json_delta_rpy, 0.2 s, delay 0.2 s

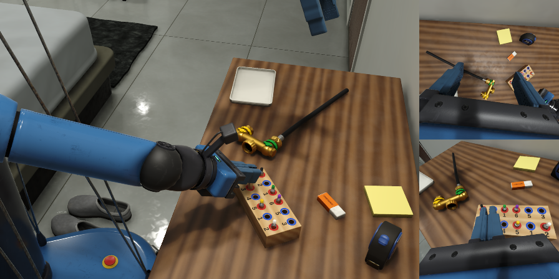R 492 44 835, 59 62 -52, 72 -69 0, 5. L 584 261 1060, 42 -21 -88, -22 -97 13, 94. Camera 551 -576 1437, -17 75 -64, 97 23 1

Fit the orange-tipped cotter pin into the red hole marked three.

{"right": {"position": {"x": 0.2, "y": 0.2, "z": -4.1}, "grip": 0.00}}
